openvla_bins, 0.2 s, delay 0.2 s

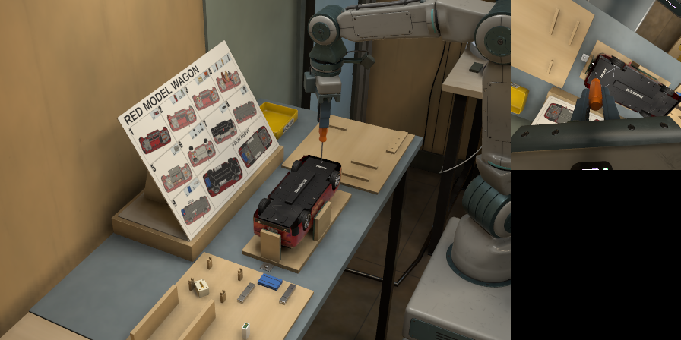R 151 -113 1514, 0 82 57, 9 57 -82, 17. Camera 983, -2 -82 -57

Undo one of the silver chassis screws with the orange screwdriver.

128 128 127 128 52 75 1
